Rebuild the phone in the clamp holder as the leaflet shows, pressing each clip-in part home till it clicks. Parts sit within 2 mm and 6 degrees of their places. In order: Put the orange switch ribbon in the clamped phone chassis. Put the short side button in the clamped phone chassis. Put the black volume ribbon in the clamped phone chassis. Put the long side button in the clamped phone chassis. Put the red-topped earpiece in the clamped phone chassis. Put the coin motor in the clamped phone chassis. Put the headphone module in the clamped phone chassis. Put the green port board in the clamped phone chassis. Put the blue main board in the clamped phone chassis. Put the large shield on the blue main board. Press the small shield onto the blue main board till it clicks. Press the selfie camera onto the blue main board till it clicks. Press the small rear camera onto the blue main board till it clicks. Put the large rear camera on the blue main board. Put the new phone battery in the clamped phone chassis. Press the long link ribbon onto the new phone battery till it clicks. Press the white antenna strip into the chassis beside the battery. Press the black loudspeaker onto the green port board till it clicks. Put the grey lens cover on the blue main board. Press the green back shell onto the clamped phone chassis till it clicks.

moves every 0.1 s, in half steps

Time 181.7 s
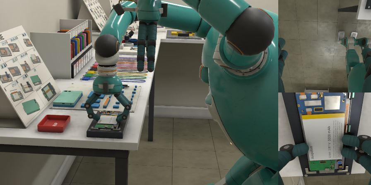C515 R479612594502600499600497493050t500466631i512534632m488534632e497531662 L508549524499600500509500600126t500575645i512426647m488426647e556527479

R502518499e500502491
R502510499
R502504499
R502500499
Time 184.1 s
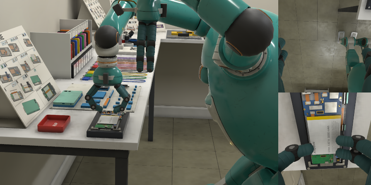C515 R479605596503600499600497493032t500475629i512524631m488524631e498526665 L507550524499600501509500600126t500575645i512426647m488426647e556527479

R496496566500496500500t500505500i500495500m500495500
R493500594500494500500i500495500m500495500
R491500613498494501500m500496500
R491500621498494501500t500503500
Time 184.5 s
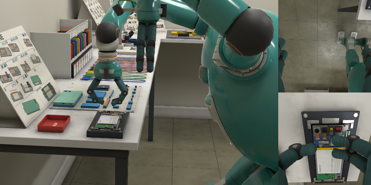C515 R478605616502600499600498497021t500479629i512518631m488518631e499524683 L507550524499600501509499600126t500575645i512426647m488426647e556527479

R492500623500492500500t500503500e529490608
R492500623499492498500t500500499i500498499m500498499
R491502621497494499500t500501500i500499500m500499500
R491514621500494500500t500501499i500498499m500498499
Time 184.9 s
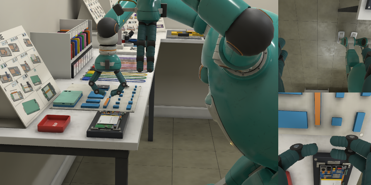C515 R476605643501600497600499502018t500481629i512516630m488516630e507524707 L507550524499600501509499600126t500575645i512426647m488426647e556527479

R491524617500494500500t500501500i500501500m500501500
R492528601500494500500i500501500m500501500e540514565
R494526578500496500500e534508548
R496522553500498500500
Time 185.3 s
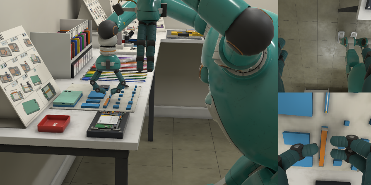C515 R475611665501600496600499506018t500482629i512517630m488516630e516527722 L507550524499600501509499600126t500575645i512426647m488426647e556527479

R497518532500498500500
R498512514
R500508504
R500504500
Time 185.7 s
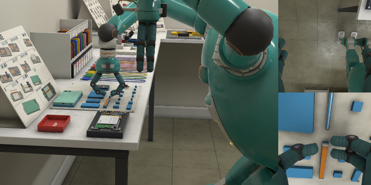C515 R474614669501600496600499507018t500482629i512517630m488517630e517529725 L507549524499600501509500600126t500575645i512426647m488426647e556527479

hold
hold
R499504498
R499506498
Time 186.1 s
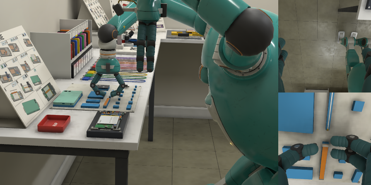C515 R474614669501600496600499507018t500482629i512517630m488517630e517529724 L507549524499600501509500600126t500575645i512426647m488426647e556527479

R500506500501500502500
R500506500
R500506500
R500506500
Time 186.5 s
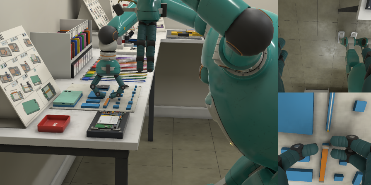C515 R474616669500600497600500507018t500482629i512517630m488517630e517529724 L507550524499600501509500600126t500575645i512426647m488426647e556527479

hold
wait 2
R502500499
R503500501
hold
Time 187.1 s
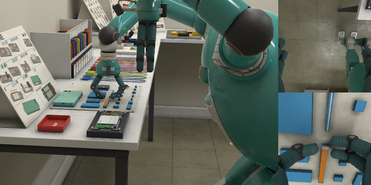C515 R475616669500600497600500507018t500482629i512517630m488517630e517530724 L507550524499600501509500600126t500575645i512426647m488426647e556527479

hold
hold
Rt500505500i500495500m500495500
hold
Ri500495500
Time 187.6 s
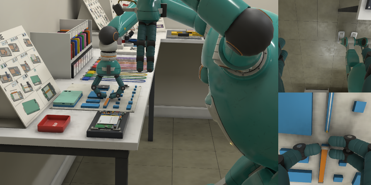C515 R475616669500600497600500507010t500486629i512513631m488513630e517530725 L507550524499600501509500600126t500575645i512426647m488426647e556527479

Rt500503500i500495500m500495500
Rt500503500i500495500m500495500
Rt500503500i500495500m500495500
Rt500499500i500495500m500500499
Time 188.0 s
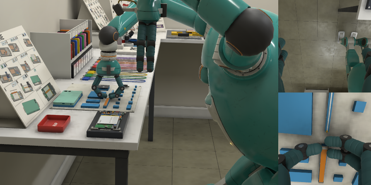C515 R475616669500600497600500507004t500487630i512507631m488510632e517530725 L507550524499600501509500600126t500575645i512426647m488426647e556527479

Rt500501499i500500499m500498499
Rt500503498i500500499m500497498
Rt500505497i500499498m500496498
hold
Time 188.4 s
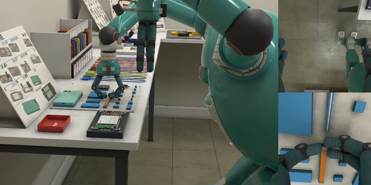C515 R475616669500600497600500507003t500488629i512506629m488511631e517530725 L507550524499600501509500600126t500575645i512426647m488426647e556527479

Ri500498499m500494497
Rt500504498
hold
hold
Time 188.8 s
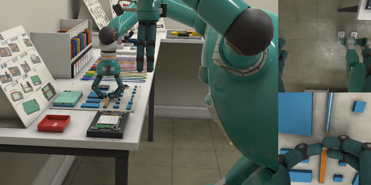C515 R475616669500600497600500507003t500488629i512505628m488511631e517530725 L507550524499600501509500600126t500575645i512426647m488426647e556527479

R500496500
R499490498
R500482491
R502478481
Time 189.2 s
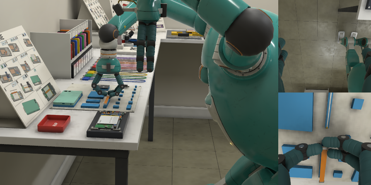C515 R475613668500600497600500507003t500488629i512505628m488511631e517529724 L507549524499600500509500600126t500575645i512426647m488426647e556527479

R503472463499500498500
R503468446
R505472425501502497500e468484451
R507480411501502497500e460484435
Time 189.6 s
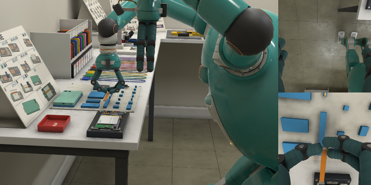C515 R475607654502600497600498506003t500488629i512505628m488511631e513526717 L507549524499600500509500600126t500575645i512426647m488426647e556527479

R508492404e460490428
R507498402499500498500e461498426
R508500404498502496500e465500426
R508498404
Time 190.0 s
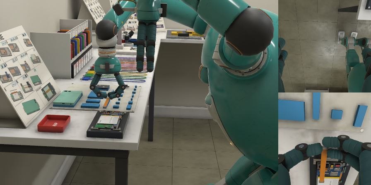C515 R477606633504600496600496505003t500488629i512505628m488511631e504525701 L507549524499600500509500600126t500575645i512426647m488426647e556527479

R508500404499500498500
R509500405499500498500
R506504420499502498500
R504508438
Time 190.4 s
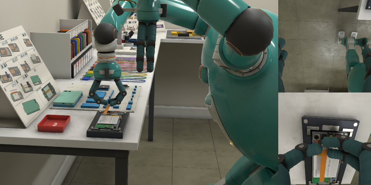C515 R478607614506600496600494505003t500488629i512505628m488511631e499526684 L507550524499600500509500600126t500575645i512426647m488426647e556527479

R503514459
R502516475
R501514488
R501508497
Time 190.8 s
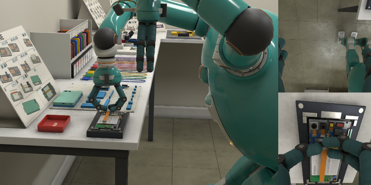C515 R479610609506600496600494505003t500488629i512505628m488511631e497529678 L507550524499600500509500600126t500575645i512426647m488426647e556527479

R500504500
hold
hold
R500502500499500498500
R500506500
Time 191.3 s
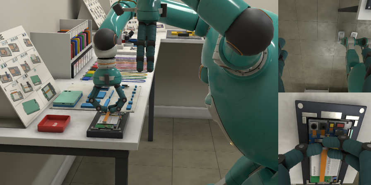C515 R479610609506600496600494505003t500488629i512505628m488511631e497529678 L507550524499600501509500600126t500575645i512426647m488426647e556527479

R500506500497500499500
R500506500t500504499m500493496
R500506500
R500506500
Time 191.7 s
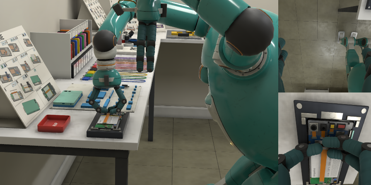C515 R479611609507600495600494505002t500488630i512505628m488511631e497530679 L507549524499600501509500600126t500575645i512426647m488426647e556527479

hold
hold
hold
R501500502501500502500
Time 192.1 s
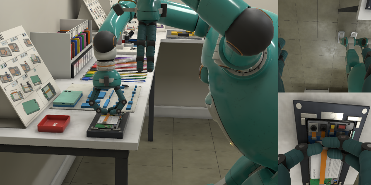C515 R479612609506600495600494505002t500488630i512505628m488511631e497530679 L507550524499600501509500600126t500575645i512426647m488426647e556527479

R502500504500500504500
hold
hold
hold
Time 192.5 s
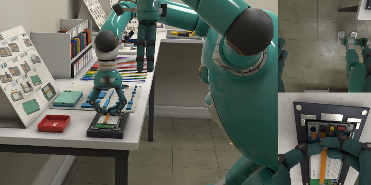C515 R479612609505600495600496505002t500488630i512505628m488511631e497530679 L507550524499600501509500600126t500575645i512426647m488426647e556527479

R499502498504502503500
R499500498507502506500
R502500499506500504500
hold
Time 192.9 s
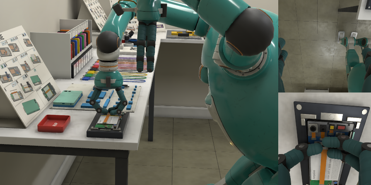C515 R479612609502600498600498504002t500488630i512505628m488511631e497529677 L507550524499600501509500600126t500575645i512426647m488426647e556527479

hold
Rt500503498i500499500m500494497
Rt500501499m500498499
Rt500499500i500501500m500501500
Rt500498500i500503500m500502500
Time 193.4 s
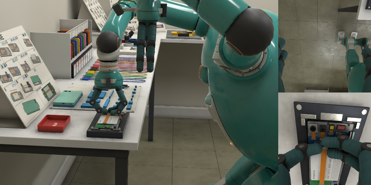C515 R479612609502600498600498504002t500488630i512504628m488511631e497529677 L507550524499600501509500600126t500575645i512426647m488426647e556527479

Rt500496500i500505500m500504500
Rt500494500i500510501m500506500
Rt500496500i500509502
Ri500507502
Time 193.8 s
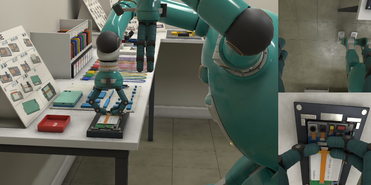C515 R479612609502600498600498504015t500483630i512513629m488516631e497529677 L507550524499600501509500600126t500575645i512426647m488426647e556527479

Rm500501499
Rm500500499
hold
R500498500i500501500
hold
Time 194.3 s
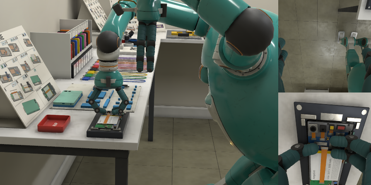C515 R479612609502600498600498504017t500482630i512516631m488517630e497529677 L507550524499600501509500600126t500575645i512426647m488426647e556527479

R500496500
R500494500
R500492500
R500492500t500500499
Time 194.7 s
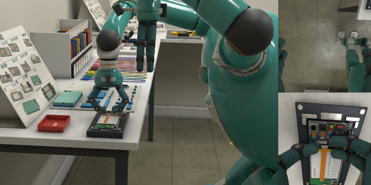C515 R479610609502600498600498504017t500482630i512516631m488517630e498528677 L507550524499600501509500600126t500575645i512426647m488426647e556527479

R500494500
R500496500
hold
hold
hold
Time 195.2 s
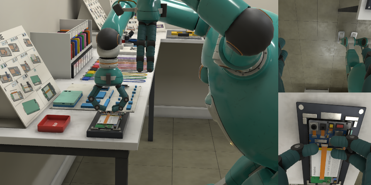C515 R479610609502600498600498504017t500482629i512516631m488517630e498527677 L507550524499600501509500600126t500575645i512426647m488426647e556527479

R505502473502500490500
R513502448502500481500
R518504439503500479500
R516504444502500481500
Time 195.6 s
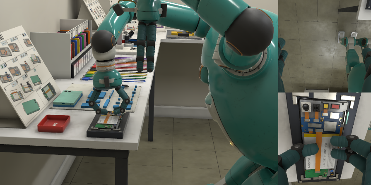C515 R481610600513599500599487504017t500482629i512517631m488517630e497532668 L507550524499600500509500600126t500575645i512426647m488426647e556527479

R511510466501500488500
R504516489
R500516500
R500516500
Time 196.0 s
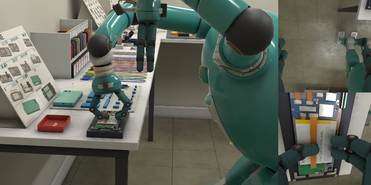C515 R482612596518598500598482504016t500483627i512517631m488517630e496535663 L507549524499600500509500600126t500575645i512426647m488426647e556527479

R501516502t500499503
Rt500498504
R503514501
Rt500497505
R503506501t500496505
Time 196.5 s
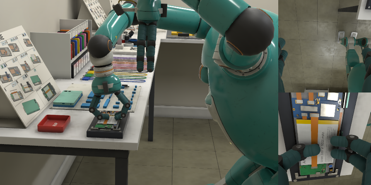C515 R482612596517599500598483504015t500485627i512517631m488517630e496535663 L507549524499600500509500600126t500575645i512426647m488426647e556527479

R503500501t500495505e499496498
R503496501t500495505e501494497
R501494502e501494497
R500494500t500496503
